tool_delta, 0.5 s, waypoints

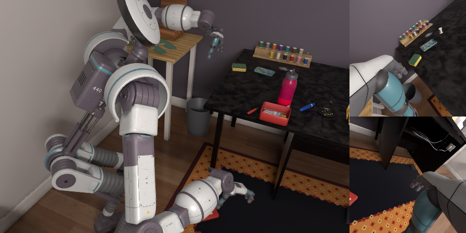R 343 1167 972, -1 100 0, 94 1 35, 119, tips 22 -26 145, 30 142 146, 6 142 147. L 280 693 1727, 0 100 0, -58 0 -82, 119, tips 21 12 152, 30 -128 154, 5 -128 155. Base. Camera 1643, 3 56 83, 100 -5 0

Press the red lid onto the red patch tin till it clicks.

R657528627499500501500t500500500i500500500m500500500 L500499500500500500500t500499500i500500500m500501499 B500500500
